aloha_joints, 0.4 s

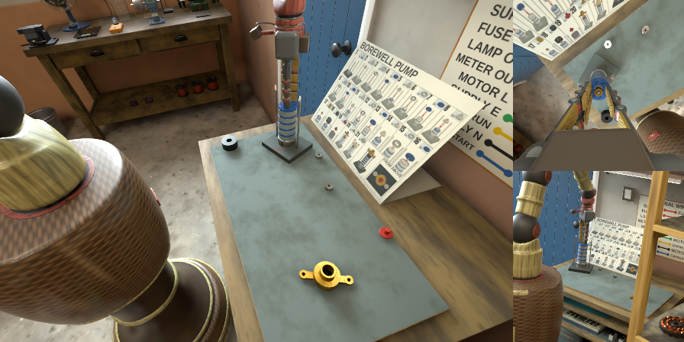R joints 8 20 26 86 0 48 42, 635 -87 194, 1 0 -100, -77 -64 0, 29. Torso joints 299. Base. Camera 218 -561 555, 36 59 -72, 81 -58 -8
[0.145, 0.346, 0.454, 1.492, 0.002, 0.838, 0.732, 0.22, 0.299, 0.000, 0.000, 0.000]

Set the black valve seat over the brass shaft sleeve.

[0.145, 0.340, 0.448, 1.492, 0.001, 0.850, 0.733, 0.51, 0.299, 0.000, 0.000, 0.000]
